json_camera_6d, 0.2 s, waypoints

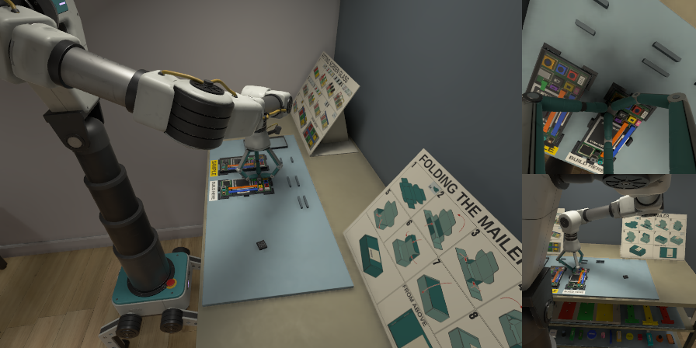R -6 24 997, 3 79 61, 11 60 -79, 10, tips 0 -10 166, 11 5 167, -11 5 167. Base. Camera 633, -4 -79 -61
{"arm": {"position": [-0.006, 0.024, 0.997], "rotation": [0.993, -0.097, 0.070, 0.114, 0.604, -0.789], "gripper": 0.010, "thumb": [0.000, -0.010, 0.166], "index": [0.011, 0.005, 0.167], "middle": [-0.011, 0.005, 0.167]}, "base": [0.000, 0.000, 0.000]}

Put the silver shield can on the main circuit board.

{"arm": {"position": [-0.005, 0.026, 0.999], "rotation": [0.993, -0.097, 0.069, 0.114, 0.603, -0.789], "gripper": 0.008, "thumb": [0.000, -0.010, 0.166], "index": [0.010, 0.005, 0.166], "middle": [-0.009, 0.006, 0.166]}, "base": [0.000, 0.000, 0.000]}
